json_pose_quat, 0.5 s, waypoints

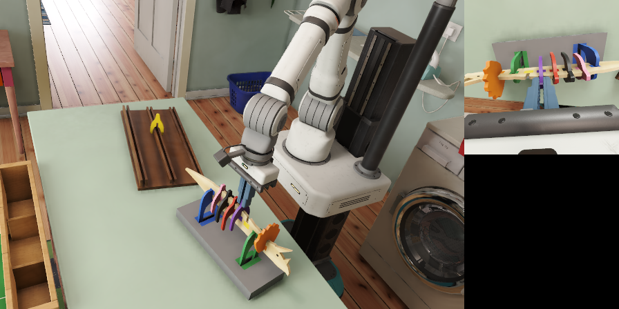R 459 246 181, 0 0 -100, 19 -98 0, 5. Camera 876 767 770, -46 -67 -58, -87 46 16
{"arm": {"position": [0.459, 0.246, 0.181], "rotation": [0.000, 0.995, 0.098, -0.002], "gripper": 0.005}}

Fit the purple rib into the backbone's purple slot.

{"arm": {"position": [0.459, 0.246, 0.157], "gripper": 0.000}}
